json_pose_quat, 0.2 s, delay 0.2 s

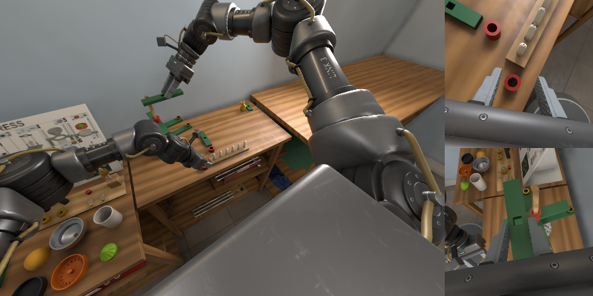R 656 -145 305, 0 71 -71, 100 0 0, 29. L 472 -181 63, 11 -54 -84, -98 -19 0, 52. Camera 115 -42 592, 54 -35 -76, -54 -84 0
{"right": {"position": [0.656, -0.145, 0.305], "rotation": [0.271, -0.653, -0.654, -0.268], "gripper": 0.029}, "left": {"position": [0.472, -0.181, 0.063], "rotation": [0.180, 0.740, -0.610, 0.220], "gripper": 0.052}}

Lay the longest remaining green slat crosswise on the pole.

{"right": {"position": [0.672, -0.120, 0.322], "rotation": [0.286, -0.614, -0.692, -0.251], "gripper": 0.018}}
